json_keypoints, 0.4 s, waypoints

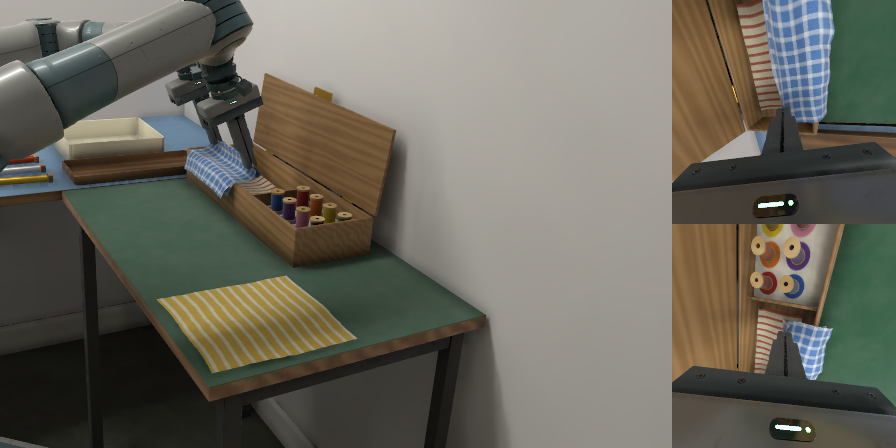R 689 144 879, 35 -1 -94, -94 1 -35, 2. L 691 337 880, 36 -1 -93, -93 1 -36, 2. Base. Camera -29 -1290 1382, 52 77 -37, 84 -53 8
{"right": {"points": [646.6, 144.6, 991.5, 699.2, 143.7, 883.1, 678.8, 144.0, 875.4]}, "left": {"points": [648.4, 337.9, 992.2, 680.8, 337.3, 876.2, 701.3, 337.1, 884.0]}, "base": [0.0, 0.0, 0.000]}

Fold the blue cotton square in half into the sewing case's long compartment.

{"right": {"points": [669.9, 143.7, 969.4, 725.6, 143.3, 862.5, 704.4, 143.6, 853.9]}, "left": {"points": [670.5, 337.3, 969.6, 705.1, 336.8, 854.1, 726.4, 336.5, 862.8]}}
